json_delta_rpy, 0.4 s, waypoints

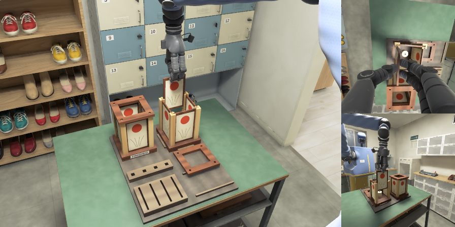R 892 -225 295, -8 1 -100, -98 20 7, 0, tips 0 -12 176, 15 11 178, -15 11 177. Base. Camera 67 369 880, 65 -46 -61, -56 -83 2

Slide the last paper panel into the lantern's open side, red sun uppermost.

{"arm": {"position": {"x": -0.8, "y": 0.9, "z": -39.0}, "rotation": {"roll": 0.0, "pitch": -0.1, "yaw": 0.0}, "thumb": {"thumb_x": 0.0, "thumb_y": 9.8, "thumb_z": -4.3}, "index": {"index_x": 0.0, "index_y": -7.4, "index_z": -2.6}, "middle": {"middle_x": 0.0, "middle_y": -5.9, "middle_z": -2.3}}, "base": {"forward": 0.0, "left": -0.1, "turn_left": 0.0}}
